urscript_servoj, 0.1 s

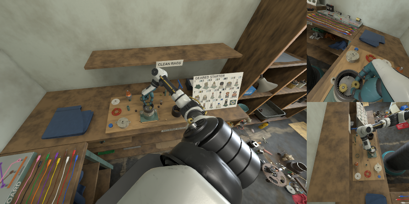R joints 22 43 83 83 -99 -43, 426 -370 151, -28 20 -94, 58 82 0, 8, tips 16 31 124, 15 64 125, 7 45 65, -10 42 58, -21 41 52. Torso joints 424. Base. Head -44 49. Camera 50 -60 724, 47 -46 -75, -69 -72 0
servoj([0.3909, 0.7504, 1.4528, 1.4488, -1.7291, -0.7478])
rq_move(234)
set_thumb([0.016, 0.031, 0.124])
set_index([0.015, 0.064, 0.125])
set_middle([0.007, 0.045, 0.065])
set_ring([-0.010, 0.042, 0.058])
set_little([-0.021, 0.041, 0.052])
set_torso([0.424])
set_base([0.000, 0.000, 0.0000])
set_head([-0.7681, 0.8470])

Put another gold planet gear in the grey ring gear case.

servoj([0.3906, 0.7469, 1.4476, 1.4446, -1.7276, -0.7544])
rq_move(255)
set_thumb([0.017, 0.038, 0.122])
set_index([0.016, 0.058, 0.124])
set_little([-0.021, 0.041, 0.053])
set_base([0.000, 0.000, 0.0004])
set_head([-0.7662, 0.8473])
